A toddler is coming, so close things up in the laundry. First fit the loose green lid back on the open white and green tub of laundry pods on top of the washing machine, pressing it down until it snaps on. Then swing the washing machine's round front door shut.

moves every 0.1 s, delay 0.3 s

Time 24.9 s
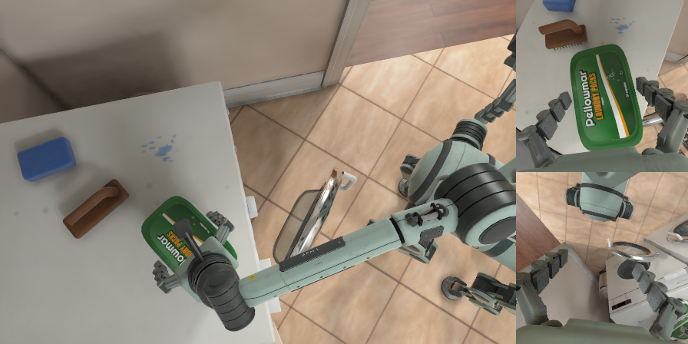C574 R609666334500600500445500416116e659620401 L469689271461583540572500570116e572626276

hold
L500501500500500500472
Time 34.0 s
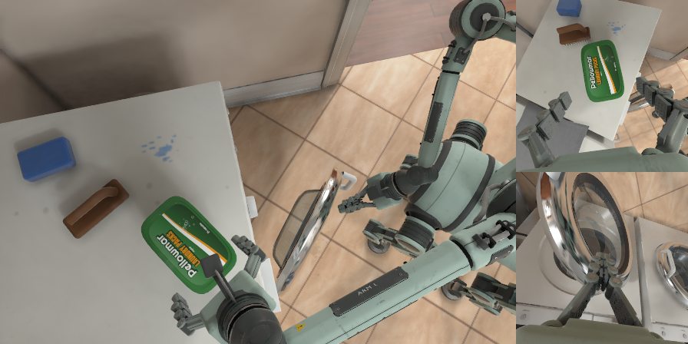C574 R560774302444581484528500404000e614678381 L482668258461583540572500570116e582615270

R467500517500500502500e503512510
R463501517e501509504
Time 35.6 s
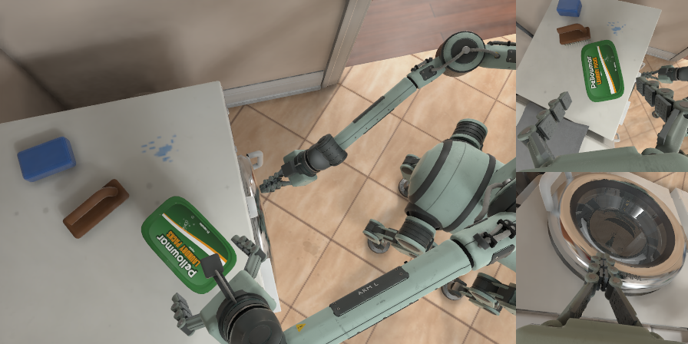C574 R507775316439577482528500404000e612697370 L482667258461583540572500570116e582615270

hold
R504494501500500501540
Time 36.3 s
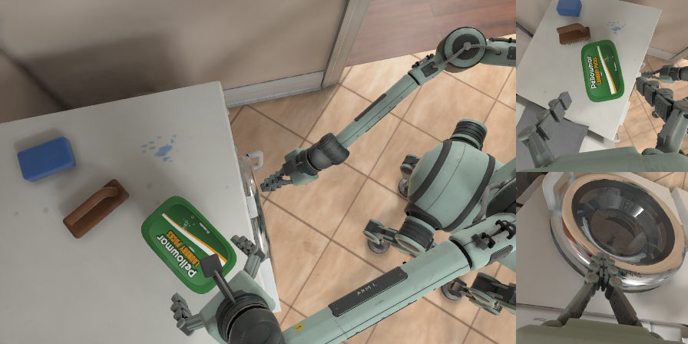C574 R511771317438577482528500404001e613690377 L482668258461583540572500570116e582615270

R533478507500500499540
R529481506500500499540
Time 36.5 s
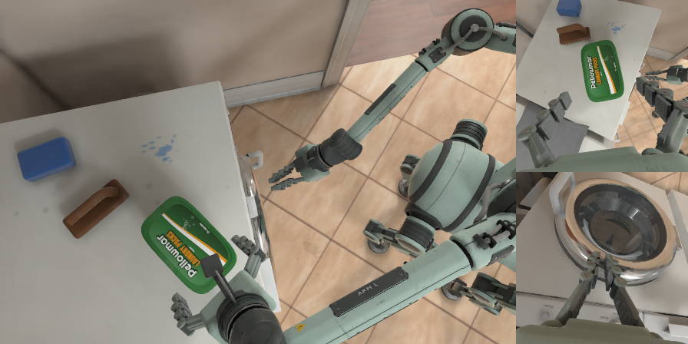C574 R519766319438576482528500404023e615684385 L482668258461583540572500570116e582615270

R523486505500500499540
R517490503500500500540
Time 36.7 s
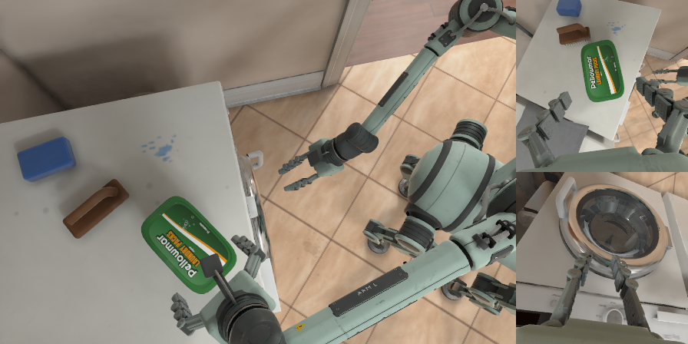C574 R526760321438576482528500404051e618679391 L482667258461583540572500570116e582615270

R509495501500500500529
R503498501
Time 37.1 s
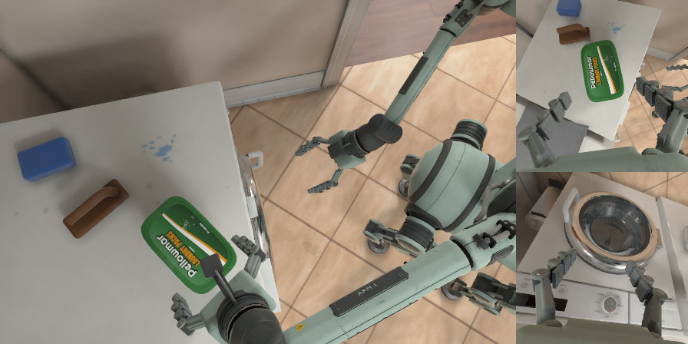C574 R535755322438576482528500404107e621675396 L482667258461583540572500570116e582615270

hold
hold
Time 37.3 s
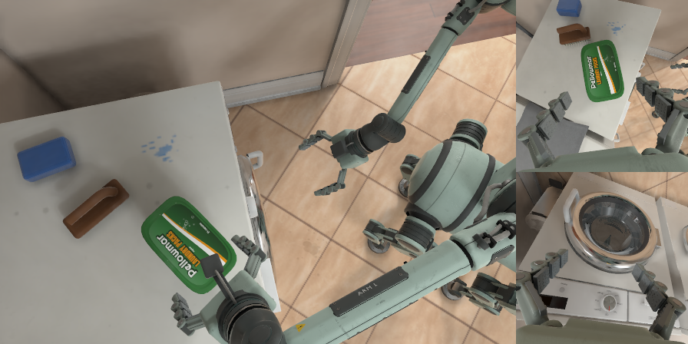C574 R536755322438576482528500404116e621675396 L482668258461583540572500570116e582615270

hold
hold
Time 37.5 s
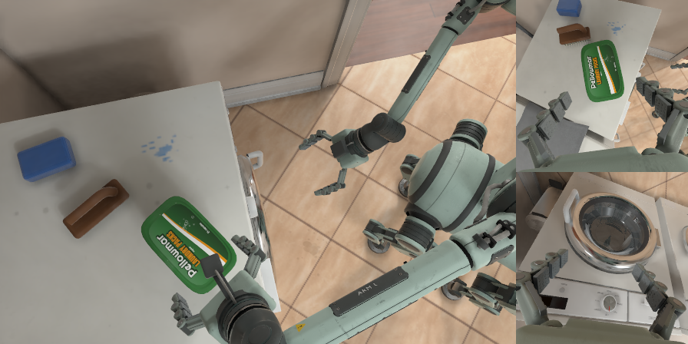C574 R536755322438576482527500404116e621674396 L482668258461583540572500570116e582615270

hold
hold
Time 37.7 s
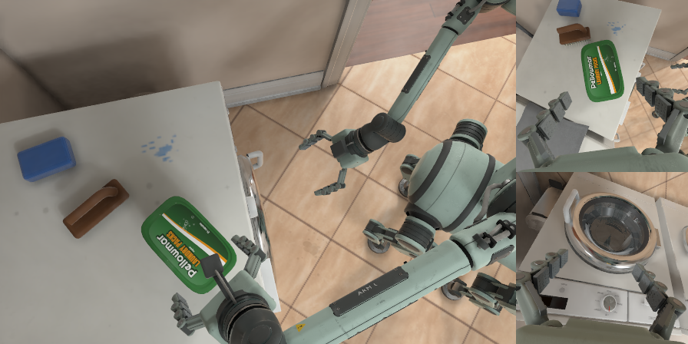C574 R536755322438576482528500404116e621674396 L482668258461583540572500570116e582615270

hold
hold
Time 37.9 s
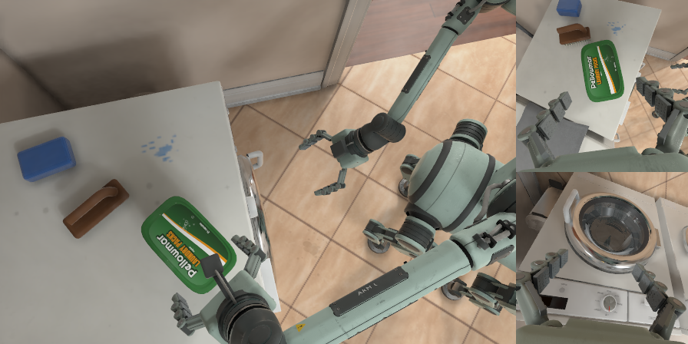C574 R536755322438576482528500404116e621674396 L482667258461583540572500570116e582615270

hold
hold
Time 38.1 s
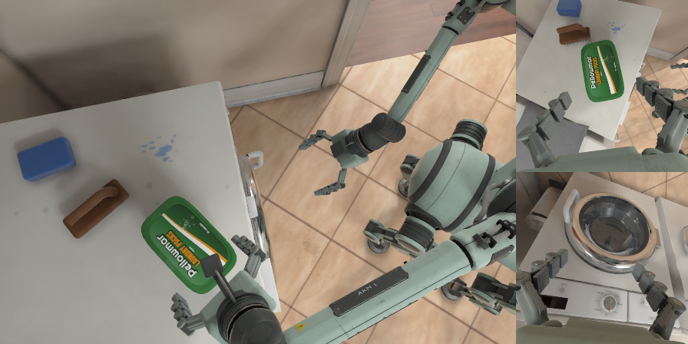C574 R536755322438576482528500404116e621674396 L482667258461583540572500570116e582615270

done
